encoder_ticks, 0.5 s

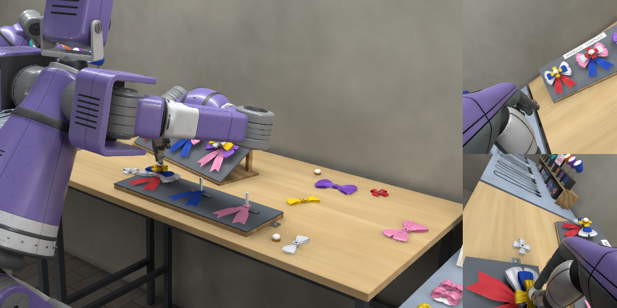R joints 108 35 -87 123 59 -59 34, 424 38 83, 1 1 -100, 51 86 2, 0, tips 13 39 124, 16 57 126, 6 43 74, -10 41 66. L joints 27 72 43 129 80 -99 26, 386 380 250, 0 0 -100, -100 0 0, 96, tips 15 12 123, 21 -106 124, 4 -106 125, -13 -107 122. Torso joints 368. Base. Camera -835 -1191 690, 75 58 -32, 62 -79 3
3277,2446,1059,3450,2716,1371,2429,0,13,39,124,16,57,126,6,43,74,-10,41,66,2353,2864,2539,3517,2955,921,2344,96,15,12,123,21,-106,124,4,-106,125,-13,-107,122,368,0,0,2048

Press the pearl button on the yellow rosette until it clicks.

3287,2443,1067,3448,2740,1358,2426,14,17,25,125,15,66,124,6,43,74,-10,41,66,2354,2865,2540,3517,2956,920,2344,96,15,12,123,21,-106,124,4,-106,125,-13,-107,122,367,0,0,2048
